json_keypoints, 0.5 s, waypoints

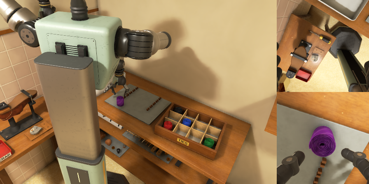R 405 -44 108, 0 -2 -100, 2 100 -2, 57, tips 0 -38 145, 23 103 129, 0 37 147, -23 103 129. L 372 374 507, 0 0 -100, 0 -100 0, 126, tips 0 76 145, 23 -74 147, 0 -74 147, -23 -74 147. Base. Camera -703 -396 951, 80 16 -58, 22 -97 4
{"right": {"points": [404.4, -41.8, 228.2, 403.8, -82.3, 108.9, 405.5, -5.5, 107.5], "thumb": [0.0, -37.9, 145.4], "index": [23.0, 102.7, 129.0], "middle": [0.0, 36.6, 147.0], "ring": [-23.0, 102.8, 128.8]}, "left": {"points": [372.7, 374.2, 626.5, 372.4, 300.9, 506.7, 372.5, 447.0, 506.4], "thumb": [0.0, 75.7, 144.9], "index": [23.0, -74.1, 146.5], "middle": [0.0, -74.1, 146.5], "ring": [-23.0, -74.1, 146.5]}, "base": [0.0, 0.0, 0.000]}

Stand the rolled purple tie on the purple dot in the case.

{"right": {"points": [404.0, -40.9, 192.7, 403.5, -85.8, 73.5, 405.4, -0.1, 72.0], "thumb": [0.0, -42.9, 145.4], "index": [23.0, 102.7, 129.1], "middle": [0.0, 40.6, 147.0], "ring": [-23.0, 102.7, 128.9]}, "left": {"points": [372.7, 374.0, 626.6, 372.4, 300.6, 506.8, 372.5, 446.7, 506.4]}}
